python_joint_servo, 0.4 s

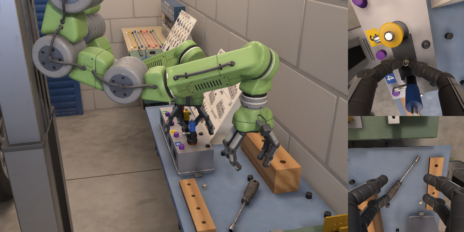R joints 20 -22 79 50 130 135 -71, 456 -333 199, 0 1 -100, -100 0 0, 55, tips 18 -36 146, 18 35 146, -18 36 146, -18 -36 146. L joints -31 -5 16 102 118 150 -48, 381 20 129, 0 0 -100, 96 -29 0, 5, tips 18 10 148, 18 -11 148, -18 -74 147, -18 74 147. Torso joints 831. Base. Camera 131 -1096 682, 16 90 -41, 98 -18 -2
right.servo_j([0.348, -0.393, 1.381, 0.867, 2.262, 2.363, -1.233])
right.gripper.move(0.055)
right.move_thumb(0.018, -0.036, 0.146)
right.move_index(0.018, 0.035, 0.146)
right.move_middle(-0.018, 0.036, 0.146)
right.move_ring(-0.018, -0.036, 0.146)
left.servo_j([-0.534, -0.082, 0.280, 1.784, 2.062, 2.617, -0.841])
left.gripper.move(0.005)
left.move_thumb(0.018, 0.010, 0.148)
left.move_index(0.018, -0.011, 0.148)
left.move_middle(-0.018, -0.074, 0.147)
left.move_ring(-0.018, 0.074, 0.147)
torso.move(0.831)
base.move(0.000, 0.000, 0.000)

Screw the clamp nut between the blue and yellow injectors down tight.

right.servo_j([0.347, -0.390, 1.381, 0.865, 2.262, 2.364, -1.233])
right.move_index(0.018, 0.036, 0.146)
left.servo_j([-0.528, -0.185, 0.412, 1.754, 2.069, 2.616, -1.487])
left.gripper.move(0.000)
left.move_thumb(0.019, 0.001, 0.142)
left.move_index(0.018, 0.000, 0.143)
left.move_middle(-0.018, -0.073, 0.147)
left.move_ring(-0.018, 0.073, 0.147)
